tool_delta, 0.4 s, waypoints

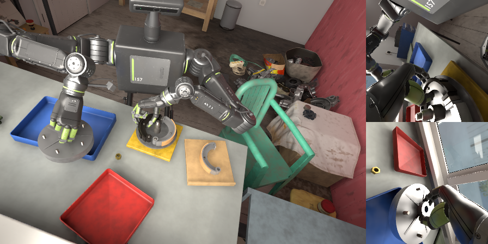R -280 605 415, -42 90 -9, 22 0 -98, 34, tips 16 22 124, 24 71 126, 5 70 125, -10 43 56, -22 41 51. L -47 670 544, -21 87 -45, 94 6 -32, 26, tips 15 -26 124, 24 -66 125, 6 -67 125, -10 -40 66, -22 -39 60. Base. Camera 733, 13 76 64, 99 -16 0

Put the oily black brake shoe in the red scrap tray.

R499500498500499498486t502528491i498486496m500485495r500500500l500500500 L500501500501499500482t503470489i498515495m500515494r500500495l501499496 B500500500
